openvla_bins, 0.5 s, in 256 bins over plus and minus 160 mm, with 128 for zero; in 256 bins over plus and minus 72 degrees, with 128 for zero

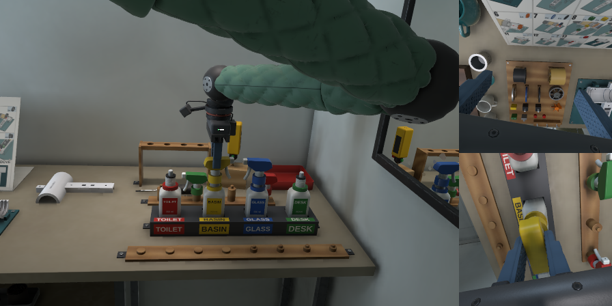R -36 22 1025, -7 93 35, -16 -36 92, 24. L -975 -171 1057, -6 93 35, 100 9 -5, 110. Base. Camera 1383, 7 -93 -35

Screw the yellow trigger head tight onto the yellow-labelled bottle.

128 128 128 122 218 162 0 128 128 128 128 128 128 255 128 128 128
